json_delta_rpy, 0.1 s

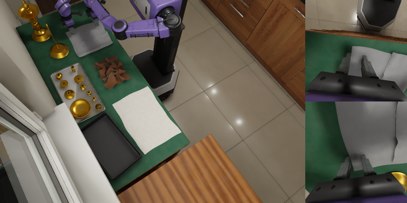R 541 -221 14, 0 3 -100, 0 100 3, 34. L 367 -219 14, -1 2 -100, 0 100 2, 34. Base. Camera 680 968 1335, -25 -33 -91, -87 49 7

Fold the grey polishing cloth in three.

{"right": {"position": {"x": 0.0, "y": 0.5, "z": -0.6}}, "left": {"position": {"x": 0.0, "y": 0.5, "z": -0.1}}}
